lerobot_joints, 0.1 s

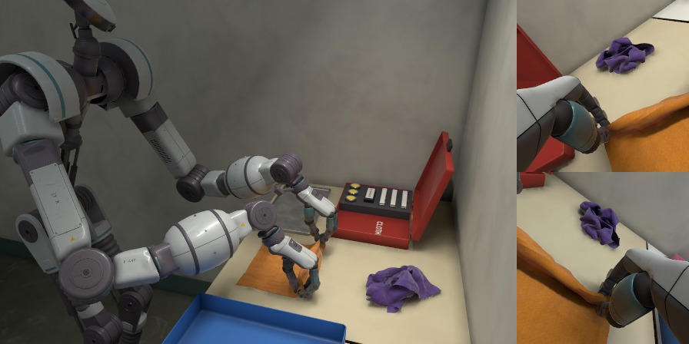R joints 55 26 -53 96 15 -75 52, 741 -45 19, 0 0 -100, 100 1 0, 0, tips 22 51 151, 29 70 153, 6 69 152. L joints 38 16 -15 102 9 -79 18, 748 186 57, 3 0 -100, -100 -1 -3, 0, tips 23 -53 152, 30 -71 154, 6 -64 152. Torso joints 511. Base. Camera 974 -1063 802, -30 87 -38, 94 33 0
{"right_j1.pos": 55.1, "right_j2.pos": 25.7, "right_j3.pos": -53.2, "right_j4.pos": 96.2, "right_j5.pos": 15.3, "right_j6.pos": -75.0, "right_j7.pos": 51.8, "right_grip.pos": 0, "right_thumb_x.pos": 21.9, "right_thumb_y.pos": 51.2, "right_thumb_z.pos": 151.2, "right_index_x.pos": 29.4, "right_index_y.pos": 69.8, "right_index_z.pos": 153.5, "right_middle_x.pos": 5.8, "right_middle_y.pos": 68.6, "right_middle_z.pos": 152.1, "left_j1.pos": 37.8, "left_j2.pos": 15.6, "left_j3.pos": -15.1, "left_j4.pos": 101.5, "left_j5.pos": 9.1, "left_j6.pos": -78.6, "left_j7.pos": 18.4, "left_grip.pos": 0, "left_thumb_x.pos": 22.7, "left_thumb_y.pos": -53.1, "left_thumb_z.pos": 151.5, "left_index_x.pos": 29.8, "left_index_y.pos": -70.6, "left_index_z.pos": 154.5, "left_middle_x.pos": 5.9, "left_middle_y.pos": -63.7, "left_middle_z.pos": 152.0, "t1.pos": 511.4, "forward.pos": 0.0, "left.pos": 0.0, "turn_left.pos": 0.0}

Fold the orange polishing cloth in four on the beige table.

{"right_j1.pos": 55.2, "right_j2.pos": 25.7, "right_j3.pos": -53.2, "right_j4.pos": 96.6, "right_j5.pos": 15.2, "right_j6.pos": -75.4, "right_j7.pos": 51.8, "right_grip.pos": 0, "right_thumb_x.pos": 23.9, "right_thumb_y.pos": 65.1, "right_thumb_z.pos": 146.1, "right_index_x.pos": 29.3, "right_index_y.pos": 58.8, "right_index_z.pos": 149.9, "right_middle_x.pos": 5.8, "right_middle_y.pos": 67.2, "right_middle_z.pos": 151.9, "left_j1.pos": 37.8, "left_j2.pos": 15.6, "left_j3.pos": -15.0, "left_j4.pos": 101.7, "left_j5.pos": 9.0, "left_j6.pos": -78.5, "left_j7.pos": 18.4, "left_grip.pos": 0, "left_thumb_x.pos": 24.8, "left_thumb_y.pos": -76.1, "left_thumb_z.pos": 141.5, "left_index_x.pos": 29.5, "left_index_y.pos": -51.1, "left_index_z.pos": 147.0, "left_middle_x.pos": 6.4, "left_middle_y.pos": -60.3, "left_middle_z.pos": 150.5, "t1.pos": 511.1, "forward.pos": 0.2, "left.pos": 0.0, "turn_left.pos": 0.0}
